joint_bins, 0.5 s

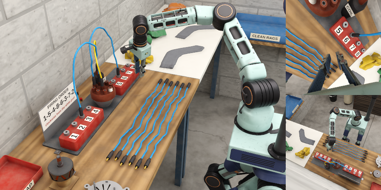R joints -126 -55 -104 86 -69 79 -34, 598 -167 129, 13 -22 -97, 86 -46 23, 24. Torso joints 312. Base. Camera 52 1094 924, 32 -76 -56, -93 -38 -2

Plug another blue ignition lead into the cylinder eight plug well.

119 135 104 147 99 144 105 44 128 128 128 128
